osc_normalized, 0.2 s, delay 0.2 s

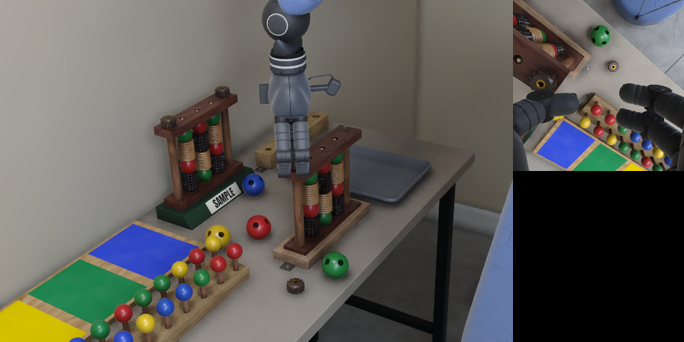R 542 75 237, 1 0 -100, -68 73 0, 40, tips 0 -32 159, 15 30 160, -15 31 160. Base. Camera -247 945 840, 63 -62 -46, -73 -68 -7

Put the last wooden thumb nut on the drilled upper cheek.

[-0.035, 0.045, -0.124, -0.002, -0.001, 0.223, 0.48, 0.000, 0.000, 0.000, 0.000, 0.000, 0.000, 0.000, 0.000, 0.000, 0.000, 0.000, 0.000]
